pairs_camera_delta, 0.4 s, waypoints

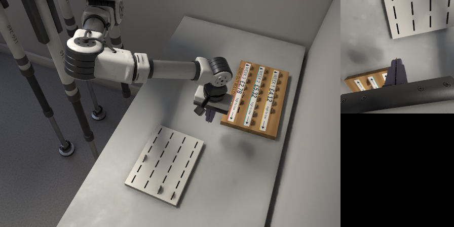R 132 14 1073, -1 58 81, -93 -31 21, 1. Base. Camera 978, 0 -59 -81

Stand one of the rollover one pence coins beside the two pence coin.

position x=+91 y=-46 z=+52 rotation rx=+0.0 ry=-0.2 rz=-1.1 grip=-1 | base forward=+0 left=+0 turn_left=+0.0
